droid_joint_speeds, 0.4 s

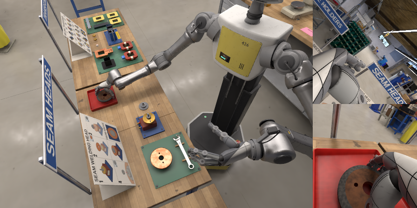R joints 24 31 4 57 4 -55 62, 670 -636 13, 18 10 -98, 48 -88 0, 104, tips 8 -14 130, 25 124 128, 7 125 127, -11 122 126. L joints 27 62 -10 124 70 -31 99, 648 222 534, 16 -99 -4, -98 -17 6, 104, tips 9 10 133, 25 -112 135, 7 -113 135, -11 -113 131. Torso joints 858. Base. Camera 927 370 1121, -35 -49 -80, -75 65 -7

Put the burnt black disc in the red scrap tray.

[0.01, 0.00, -0.02, -0.03, 0.00, 0.01, 0.03, 0.00, 0.000, 0.000, 0.000, 0.000, 0.000, 0.000, 0.000, 0.000, 0.000, 0.003, -0.004, 0.001, 0.01, 0.00, 0.00, 0.00, 0.00, 0.00, 0.00, 0.00, 0.000, 0.000, 0.000, 0.000, 0.000, 0.000, 0.000, 0.000, 0.000, 0.000, 0.000, 0.000, -0.002, 0.000, 0.000, 0.000]
